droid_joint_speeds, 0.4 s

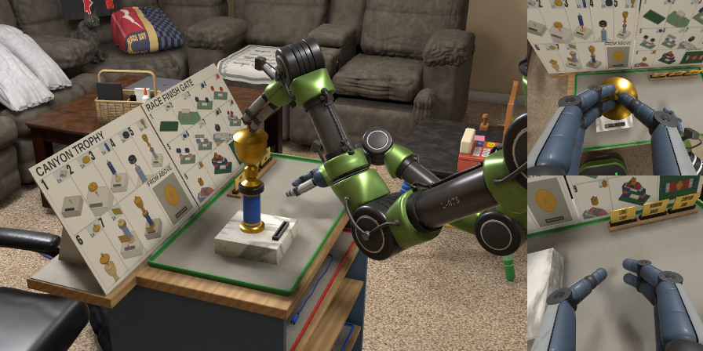R joints 20 4 109 51 -73 62, 647 -319 868, 81 -14 -58, -18 -98 -1, 22, tips 0 -20 145, 12 19 146, -12 19 146. L joints -29 44 99 25 -93 107, 677 -129 1107, 65 -10 -75, -16 -99 -1, 3, tips 0 13 145, 12 -8 146, -12 -6 146. Torso joints 526. Base. Camera 132 1164 1614, 34 -84 -41, -93 -37 -1

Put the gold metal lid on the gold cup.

[0.00, 0.00, 0.00, 0.00, 0.00, 0.00, 0.83, 0.000, 0.000, 0.000, 0.000, 0.000, 0.000, 0.000, 0.000, 0.000, -0.03, 0.17, -0.24, -0.05, -0.17, 0.04, 1.00, 0.000, 0.004, 0.003, 0.000, -0.003, 0.003, 0.000, -0.003, 0.002, 0.000, 0.000, 0.000, 0.000]
